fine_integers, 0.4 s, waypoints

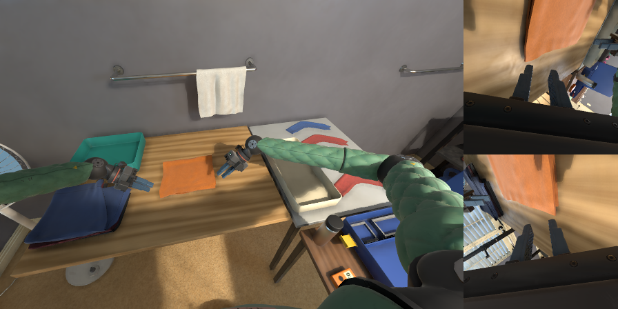R 677 -82 857, -12 76 -64, 3 -64 -77, 26. L 672 249 856, -11 -76 -64, -3 -64 77, 26. Base. Camera 144 -16 1494, 71 -15 -69, -21 -98 0
67745,-8156,85726,-22633,-949,1192,2592,67215,24947,85551,22684,-929,-1071,2592,0,0,0

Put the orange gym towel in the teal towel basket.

67822,-8170,86294,-22629,-958,1203,2592,67296,24939,86185,22677,-930,-1094,2592,-6,3,2
